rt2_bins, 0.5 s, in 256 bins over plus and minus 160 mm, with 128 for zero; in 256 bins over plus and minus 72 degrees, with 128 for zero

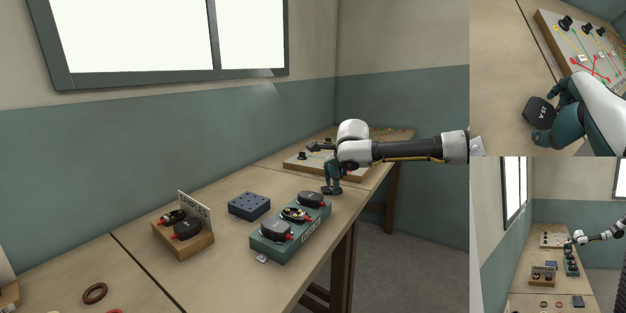R 446 -476 24, 0 0 -100, 39 -92 0, 39, tips 15 10 124, 14 84 125, 6 43 74, -10 40 66, -21 39 60. Base. Camera 374 273 375, 48 -83 -30, -88 -47 -9

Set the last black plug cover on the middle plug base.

0 128 128 124 128 128 128 170 128 132 128 129 124 128 128 128 128 128 128 128 128 128 128 128 128 128
